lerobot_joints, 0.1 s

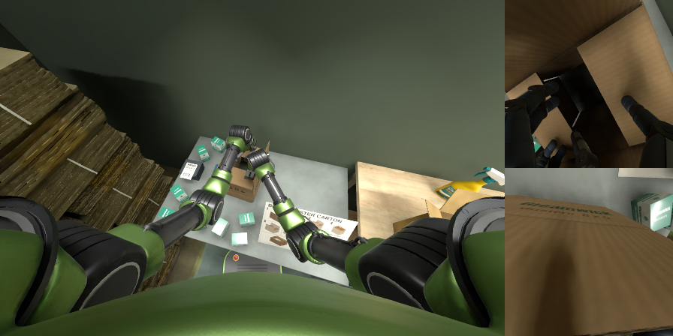R joints -27 9 92 -11 -66 -139, 534 20 236, -5 24 -97, -99 13 9, 29, tips 0 -24 145, 12 21 146, -12 23 146. L joints -18 26 71 13 -71 140, 634 50 244, -3 22 -97, 58 -79 -20, 87, tips 0 55 145, 12 -50 147, -12 -49 147. Torso joints 832. Base. Head 0 60. Camera 101 0 1041, 50 0 -87, 0 -100 0
{"right_j1.pos": -26.6, "right_j2.pos": 9.2, "right_j3.pos": 92.0, "right_j4.pos": -11.2, "right_j5.pos": -65.8, "right_j6.pos": -139.5, "right_grip.pos": 23, "right_thumb_x.pos": 0.0, "right_thumb_y.pos": -24.4, "right_thumb_z.pos": 145.2, "right_index_x.pos": 11.5, "right_index_y.pos": 20.9, "right_index_z.pos": 146.2, "right_middle_x.pos": -11.5, "right_middle_y.pos": 23.4, "right_middle_z.pos": 146.4, "left_j1.pos": -17.7, "left_j2.pos": 26.2, "left_j3.pos": 70.6, "left_j4.pos": 13.1, "left_j5.pos": -70.9, "left_j6.pos": 139.8, "left_grip.pos": 69, "left_thumb_x.pos": 0.0, "left_thumb_y.pos": 54.8, "left_thumb_z.pos": 145.0, "left_index_x.pos": 11.5, "left_index_y.pos": -49.7, "left_index_z.pos": 146.6, "left_middle_x.pos": -11.5, "left_middle_y.pos": -49.4, "left_middle_z.pos": 146.6, "t1.pos": 832.0, "forward.pos": 0.0, "left.pos": 0.0, "turn_left.pos": 0.0, "pan.pos": 0.1, "tilt.pos": 59.9}

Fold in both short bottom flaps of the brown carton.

{"right_j1.pos": -26.6, "right_j2.pos": 9.2, "right_j3.pos": 91.3, "right_j4.pos": -11.4, "right_j5.pos": -65.0, "right_j6.pos": -139.2, "right_grip.pos": 23, "right_thumb_x.pos": 0.0, "right_thumb_y.pos": -23.6, "right_thumb_z.pos": 145.3, "right_index_x.pos": 11.5, "right_index_y.pos": 19.6, "right_index_z.pos": 145.3, "right_middle_x.pos": -11.5, "right_middle_y.pos": 23.8, "right_middle_z.pos": 146.5, "left_j1.pos": -17.5, "left_j2.pos": 25.9, "left_j3.pos": 70.2, "left_j4.pos": 13.2, "left_j5.pos": -70.4, "left_j6.pos": 139.4, "left_grip.pos": 72, "left_thumb_x.pos": 0.0, "left_thumb_y.pos": 55.7, "left_thumb_z.pos": 145.1, "left_index_x.pos": 11.5, "left_index_y.pos": -53.8, "left_index_z.pos": 146.6, "left_middle_x.pos": -11.5, "left_middle_y.pos": -53.5, "left_middle_z.pos": 146.6, "t1.pos": 831.8, "forward.pos": -0.2, "left.pos": -0.1, "turn_left.pos": 0.0, "pan.pos": 0.1, "tilt.pos": 59.9}
